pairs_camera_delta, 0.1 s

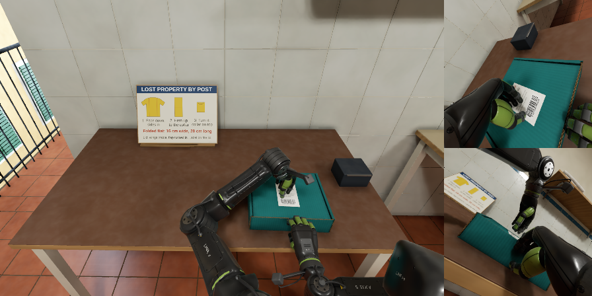R 236 279 835, 0 6 100, 0 -100 6, 25, tips 15 27 124, 21 67 125, 4 66 125, -13 67 121, -28 69 109. L 230 163 894, -4 83 56, -63 41 -66, 18, tips 15 -31 124, 21 -63 125, 4 -63 125, -13 -64 122, -28 -66 109. Base. Camera 1572, -1 -80 -60

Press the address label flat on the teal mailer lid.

R: position x=+0 y=+0 z=+0 grip=+1 thumb thumb_x=+0 thumb_y=+0 thumb_z=+0 middle middle_x=+0 middle_y=+0 middle_z=+0 ring ring_x=+0 ring_y=+0 ring_z=+0 little little_x=+0 little_y=+0 little_z=+0 | L: position x=-5 y=-19 z=+29 rotation rx=+0.3 ry=+0.0 rz=-0.1 grip=+1 thumb thumb_x=+0 thumb_y=+0 thumb_z=+0 index index_x=+0 index_y=-1 index_z=+0 ring ring_x=+0 ring_y=+0 ring_z=+0 little little_x=+0 little_y=+1 little_z=+0 | base forward=+0 left=+0 turn_left=+0.0
